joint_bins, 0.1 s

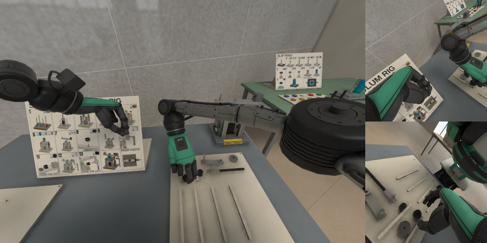R joints 108 0 -102 65 122 -109 -138, 452 31 830, 1 0 -100, -91 -42 -1, 43, tips 15 18 124, 23 75 125, 7 76 125, -10 40 66, -22 39 59. L joints 88 85 -55 128 90 -67 39, 472 230 972, -4 -26 -97, -98 18 -1, 0, tips 15 -44 123, 23 -50 125, 6 -49 124, -10 -43 56, -22 -42 51. Torso joints 153. Base. Head 6 21. Camera 204 10 1208, 81 10 -57, 10 -99 -3

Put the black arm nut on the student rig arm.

126 128 127 128 126 129 127 110 128 129 128 128 127 128 128 127 128 128 128 128 128 128 128 128 128 128 128 128 128 128 0 128 128 128 128 128 128 128 128 128 128 128 128 128 128 128 128 128 128 128 128 128
